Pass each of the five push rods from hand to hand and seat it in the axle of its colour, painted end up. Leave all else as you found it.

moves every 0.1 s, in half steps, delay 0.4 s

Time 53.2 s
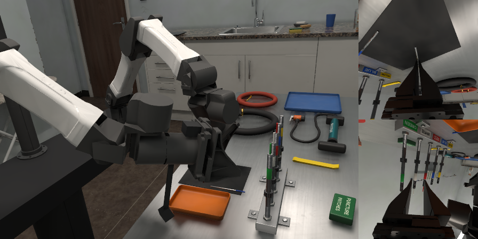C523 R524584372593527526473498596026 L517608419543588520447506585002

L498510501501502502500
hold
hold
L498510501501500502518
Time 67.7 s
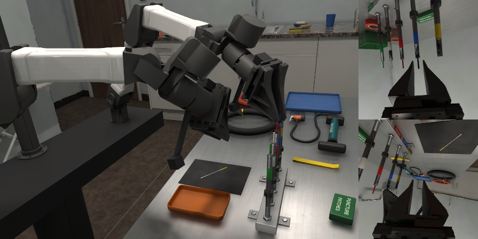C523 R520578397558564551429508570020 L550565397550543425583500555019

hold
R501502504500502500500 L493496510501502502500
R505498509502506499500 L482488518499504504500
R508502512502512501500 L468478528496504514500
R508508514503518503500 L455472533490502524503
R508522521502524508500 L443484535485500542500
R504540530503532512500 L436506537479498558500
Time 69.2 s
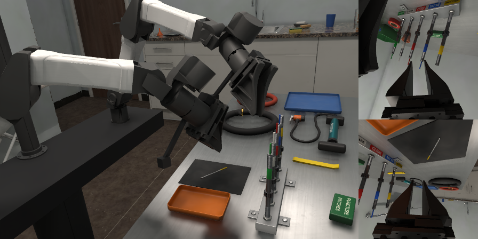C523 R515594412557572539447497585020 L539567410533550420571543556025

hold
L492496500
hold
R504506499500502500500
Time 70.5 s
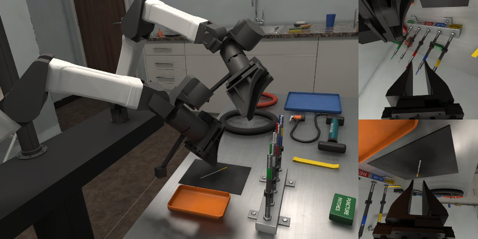C523 R515607416556575535451495587020 L535569413527552419562556556025

hold
hold
hold
R506508498499502498480
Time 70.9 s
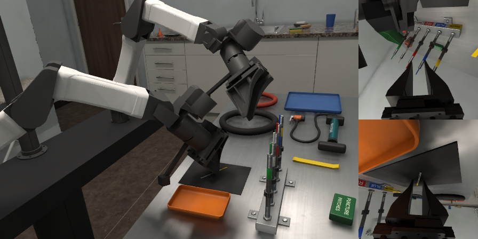C523 R515611416555575535451495587020 L535569413527552419562556556025

hold
hold
hold
hold
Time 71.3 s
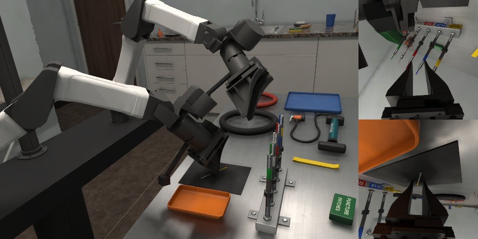C523 R516611416556575535452495587007 L535569413527551419562556556025

hold
R500490500504502501500 L480494504493500519500
R502468501508500500500 L466492505487498535500
R513432501518500491500 L454490513483496549500
R523394502530500481500 L447490519480494560500
R529366498538502473500 L446488524479492564500
R531354500545502467500 L447486525478492569500
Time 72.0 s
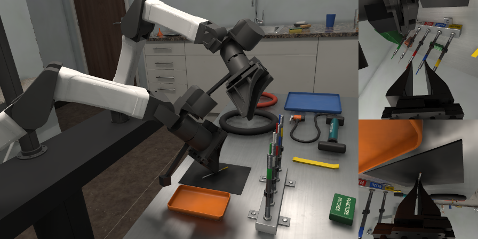C523 R516611416556575535452495588002 L535569413526551418561557555025

R527348501546500464500 L447484525478492569500
R523350500546500464500 L451484524479492566500
R515372494537500471500 L458488522484492554500
R507404488527502478500 L470492519488494539500
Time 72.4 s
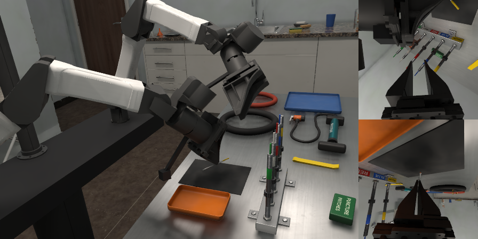C523 R518599414561567541453489587002 L530569416517550415543574552025

R502438491 L481492514
L490494507496498514500
hold
hold
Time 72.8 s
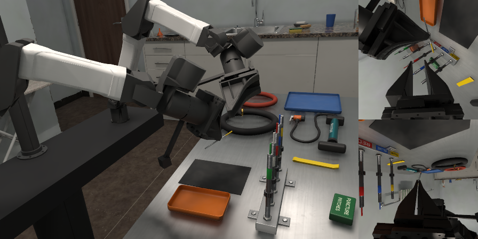C523 R520581412570550551452480585002 L525569420508547412519586547025

L507502481499498498500
L519512465502496491495
L522518454502496491500
R501488502 L519522451502496493492
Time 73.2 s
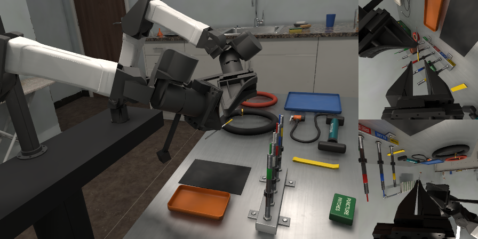C523 R520577410572545552452478585002 L524569421507546411512588546025

L512518463501498496500
L506514477
L505508488500498500500
hold
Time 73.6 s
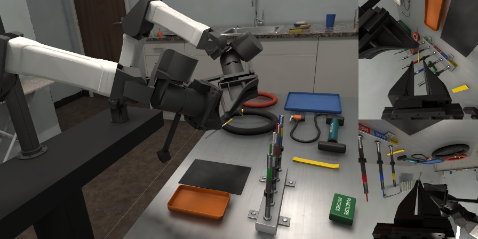C523 R520576410572545553452478585002 L524570417507546411514587546016

hold
L506502498500498500484
hold
hold
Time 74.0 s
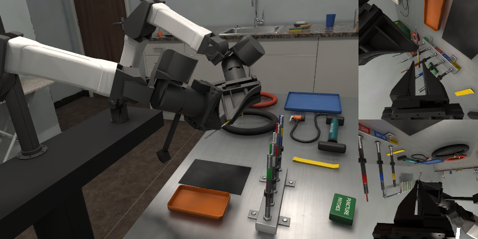C523 R519577410572545553452478585002 L524572414507546411515587546016

L503500497
hold
hold
R501488504503498497518
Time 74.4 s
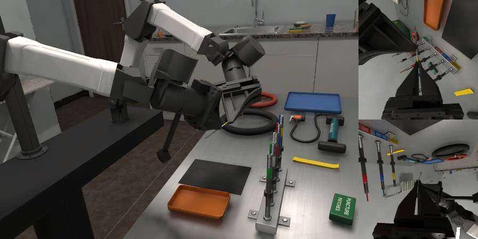C523 R520576410572545552452478585002 L525572414507546412514587547002

hold
hold
hold
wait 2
R495490497500498500500 L504508501505500495500
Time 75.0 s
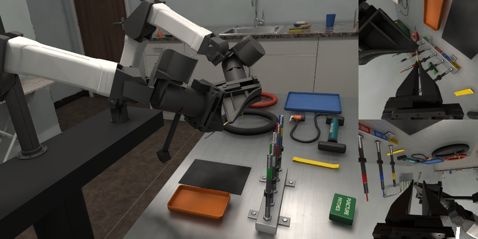C523 R520576410572545553451478585020 L525572414507546412515587547002

R489490491496496499500 L509512504507500490500
R487484485491492496500 L518502505514500475500
R488480479484488494500 L531488506520502459500
R497486476476482490500 L545472504525504443500
R509492474469478486500 L557458503528506430500
R518494476464474483500 L567456502533508424500
R525502476460472482500 L571458503536508421500
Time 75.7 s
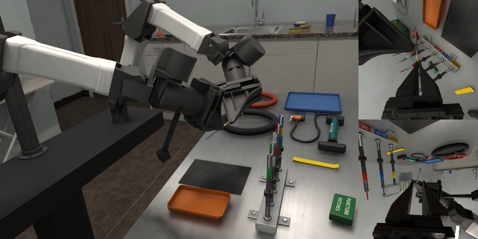C523 R519575409572545553451480585020 L526572414509548413519585549002

R526504476462474482500 L576452503537508419500
R525504478464476483500 L576450503537508419500
R520504484471482485500 L574448504538508421500
R516504489480486489500 L571446503536506421500
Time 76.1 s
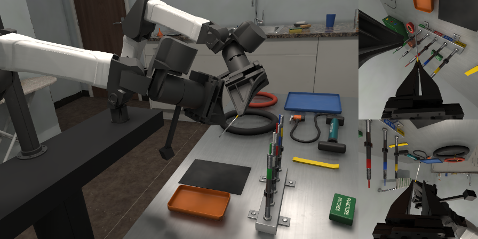C523 R522571406572545553443494582020 L533565412523551417545571555002

R509506493 L566444498535506426500
R505504496 L563444495532504431500
R501506498498498501500 L558452492526504439500
R498506501499498502500 L550466492524502452500
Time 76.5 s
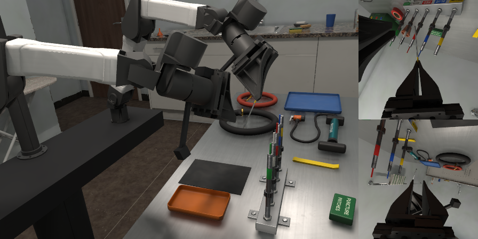C523 R527569403572546553436513576020 L543554410539549422569540560002

L538492493
L525508493512500484500
L513514496
L510512497
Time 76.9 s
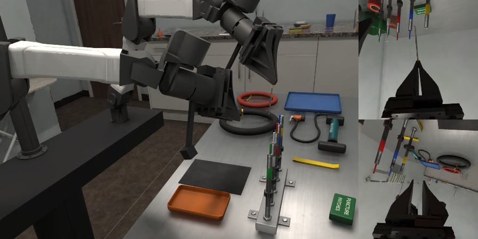C523 R528569402572546553435517574020 L551545408552543426579509561002

hold
hold
L504502499
hold
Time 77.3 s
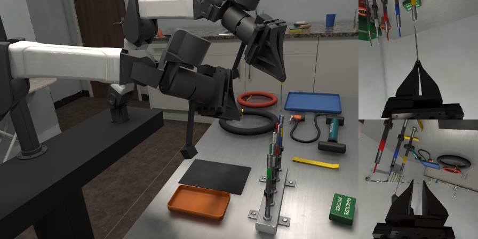C523 R528569402572546553435517574020 L554546407555543429579499561002

hold
L500506500501502502500
L498510499
L498510499501502504500
L498510499
L498512501
L500516500501502504500
L499524498504502505500
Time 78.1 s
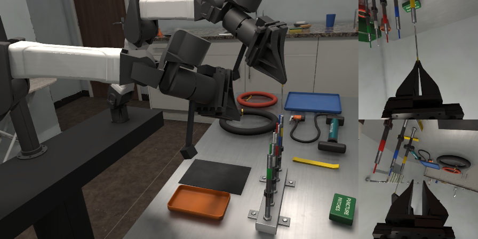C523 R528569402572546553435517574020 L554547407555543429579499561002

L499528496
L499526498
hold
L498514501
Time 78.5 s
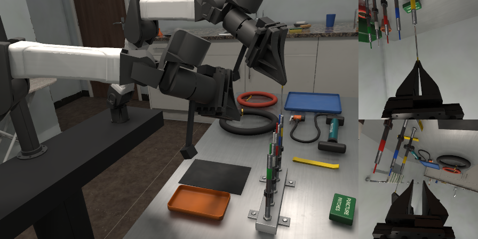C523 R528569402572546553435517574020 L555548408555544429579500561002

hold
L498512501
L494522502504502505500
L493534504506502507500
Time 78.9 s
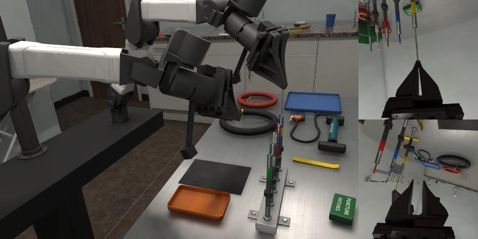C523 R528569402572546553435517574020 L555550407554545429579500561002

L491542505
L491548505
L491554507505502505500
L491558507503502503500
L491560505503502503500
L491560505
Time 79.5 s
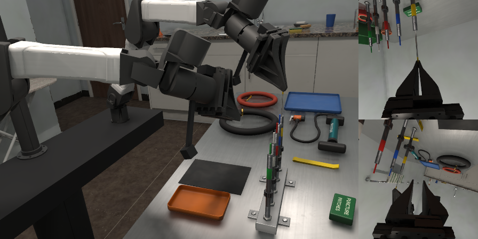C523 R528569402572546553435517574020 L555552407554546429579500561002

L491560505
L493550504504500507500
hold
hold
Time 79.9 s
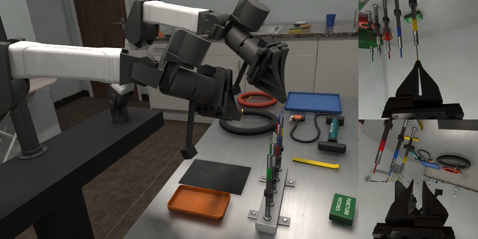C523 R528569402572546553435517574020 L555559407554546429580500560002

hold
L495516504504500505518
L497508503501500504500
L497506503501500502500
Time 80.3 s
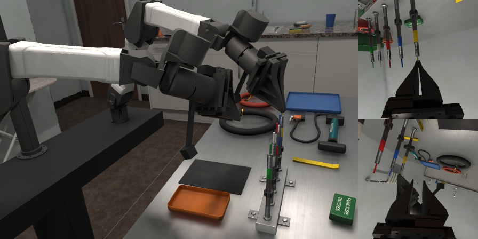C523 R528569402572546553435517574020 L555564407554545429580499560002

L499504502
hold
hold
hold
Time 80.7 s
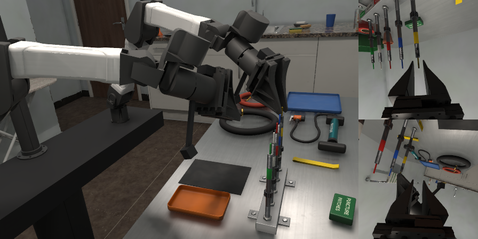C523 R528569402572546553435517574020 L555564407554546429580500560020

hold
R494506502497500503504 L494494508501502502500
R490502503495502504514 L486486518502502501503
R483504505493504506500 L475474530503502503500
R477508507490504507514 L463460539505500505514
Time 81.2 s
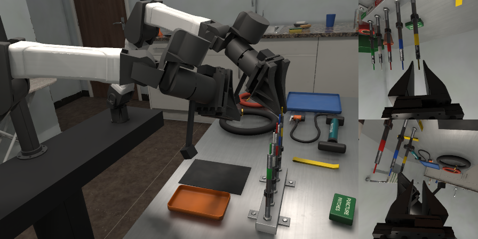C523 R528569402572546553435517574020 L555565408553547430580500560020

R468510511488504510500 L453452549508498506500
R462512513487506512514 L444448558510494507519
R458512512487506512500 L433446565513492511500
R455512511487506512510 L426448569515488515515
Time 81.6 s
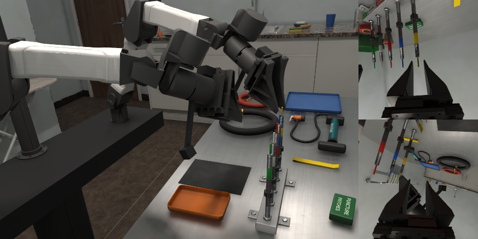C523 R526569404571548551435517574048 L553561411554547430579500561035

R457512510487504512500 L425450567
R461510509488504510503 L428458562512490513505
R469506509490502509500 L441468550507492510500
R477504507 L460474534504494507500
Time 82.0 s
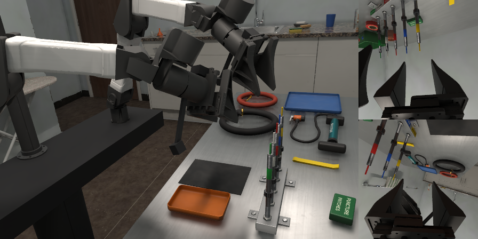C523 R521571407569554548435517574072 L545551418555549432578499563069

L475486522
R489500499 L487494512501496504500
hold
hold
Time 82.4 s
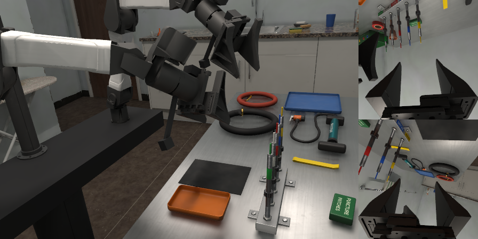C523 R517572409567558545435518574075 L537543425556552435576499565074

hold
hold
hold
hold
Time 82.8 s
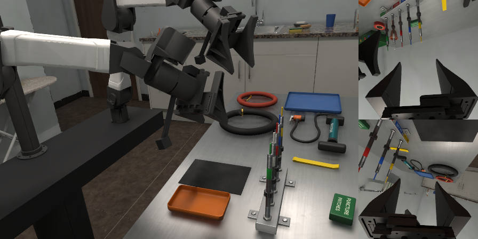C523 R516572409567559545435517574075 L536542426556553436576500565074

hold
hold
hold
hold
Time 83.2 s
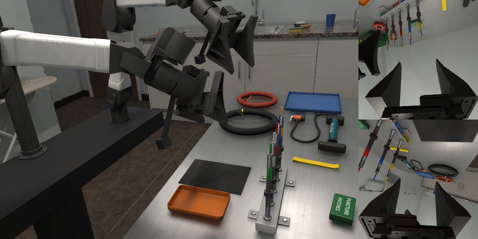C523 R516572409567559545435517574075 L536542426556553436576500566074

hold
hold
hold
hold
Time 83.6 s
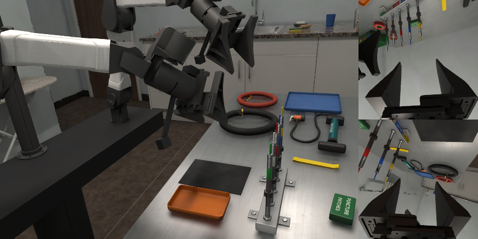C523 R516572409567559545435517574075 L536542426556553436576500566074

done
